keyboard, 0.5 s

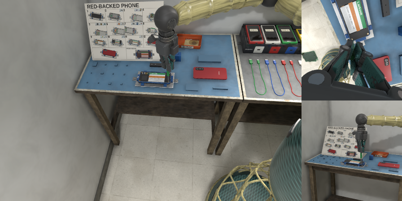R 18 626 647, 0 100 1, 70 -1 71, 6. Base. Camera 1585, -8 81 59, 100 9 0

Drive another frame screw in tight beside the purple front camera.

> f4 e26 x6
